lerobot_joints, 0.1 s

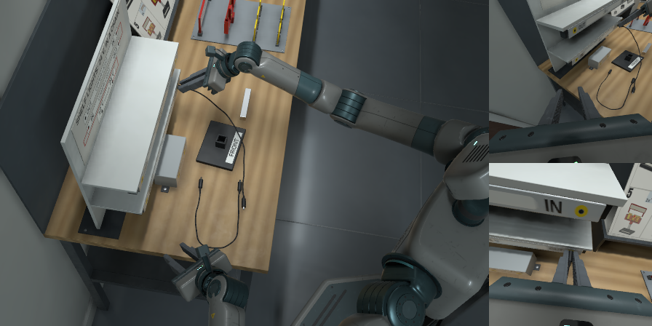R joints 59 8 -31 65 -145 68 -3, 913 -71 969, 64 34 -68, 48 -88 1, 11. L joints 119 86 -126 139 45 -49 -122, 554 373 1026, 74 -18 -64, -23 -97 0, 38. Torso joints 707. Base. Camera 149 731 2371, 28 -43 -86, -79 -61 5
{"right_j1.pos": 59.4, "right_j2.pos": 8.4, "right_j3.pos": -30.9, "right_j4.pos": 65.4, "right_j5.pos": -144.7, "right_j6.pos": 68.2, "right_j7.pos": -2.5, "right_grip.pos": 9, "left_j1.pos": 118.7, "left_j2.pos": 85.8, "left_j3.pos": -125.8, "left_j4.pos": 139.3, "left_j5.pos": 45.1, "left_j6.pos": -49.1, "left_j7.pos": -122.3, "left_grip.pos": 30, "t1.pos": 707.1, "forward.pos": 0.0, "left.pos": 0.0, "turn_left.pos": 0.0}

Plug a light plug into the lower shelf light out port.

{"right_j1.pos": 59.4, "right_j2.pos": 8.4, "right_j3.pos": -30.7, "right_j4.pos": 65.4, "right_j5.pos": -144.4, "right_j6.pos": 68.1, "right_j7.pos": -2.6, "right_grip.pos": 0, "left_j1.pos": 118.7, "left_j2.pos": 85.7, "left_j3.pos": -125.8, "left_j4.pos": 139.3, "left_j5.pos": 45.2, "left_j6.pos": -49.1, "left_j7.pos": -122.4, "left_grip.pos": 30, "t1.pos": 707.2, "forward.pos": -0.2, "left.pos": -0.1, "turn_left.pos": 0.0}
